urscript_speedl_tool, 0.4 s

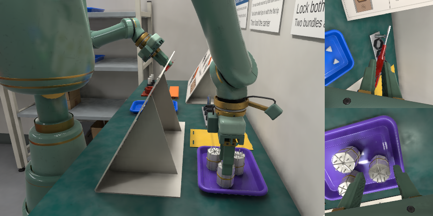R 140 300 478, 0 100 0, -14 0 -99, 50. L 21 166 1003, 72 69 -13, 57 -68 -47, 12. Base. Camera 360, 0 33 94, 100 1 0

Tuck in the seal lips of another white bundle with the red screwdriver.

speedl(in_tool([-0.036, -0.106, -0.050, 0.00, 0.01, 0.35]), a=5) # right
rq_move(138) # right
speedl(in_tool([0.000, 0.000, 0.000, 0.00, 0.00, 0.00]), a=5) # left
rq_move(255) # left
set_base([0.000, 0.000, 0.000])
